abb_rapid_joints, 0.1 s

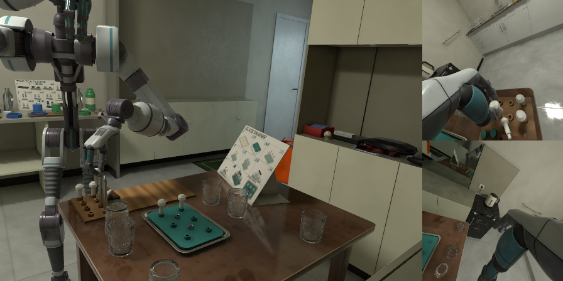R joints 107 13 -63 96 57 -109 70, 682 123 621, 0 0 -100, 100 0 0, 119, tips 21 -14 152, 30 130 154, 6 130 155. L joints 15 42 -22 136 38 -76 6, 451 146 153, 0 1 -100, -77 63 1, 19, tips 21 -38 153, 34 -78 155, 8 -77 154. Torso joints 537. Base. Camera 1634 207 572, -92 31 -24, 30 95 7
T_ROB_R: MoveAbsJ [106.9,12.9,-63.5,96.4,57.2,-108.5,70.1], vmax, fine, tool0;
T_ROB_R: g_MoveTo 119.0;
T_ROB_R: Set_thumb [21.3,-13.6,151.9];
T_ROB_R: Set_index [30.0,129.6,153.6];
T_ROB_R: Set_middle [5.7,130.3,154.5];
T_ROB_L: MoveAbsJ [14.7,41.8,-21.5,135.8,38.2,-75.6,6.4], vmax, fine, tool0;
T_ROB_L: g_MoveTo 19.4;
T_ROB_L: Set_thumb [21.5,-37.8,153.0];
T_ROB_L: Set_index [33.8,-78.4,154.9];
T_ROB_L: Set_middle [8.4,-76.9,154.3];
Set_torso [537.3];
Set_base [0.0,0.0,0.0];

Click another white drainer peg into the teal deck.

T_ROB_R: MoveAbsJ [106.8,12.9,-63.5,96.3,57.2,-108.4,70.0], vmax, fine, tool0;
T_ROB_L: MoveAbsJ [19.5,42.7,-18.5,137.5,44.0,-81.1,8.0], vmax, fine, tool0;
T_ROB_L: g_MoveTo 4.4;
T_ROB_L: Set_thumb [23.6,-58.7,146.2];
T_ROB_L: Set_index [31.8,-67.1,151.7];
T_ROB_L: Set_middle [8.1,-68.3,151.1];
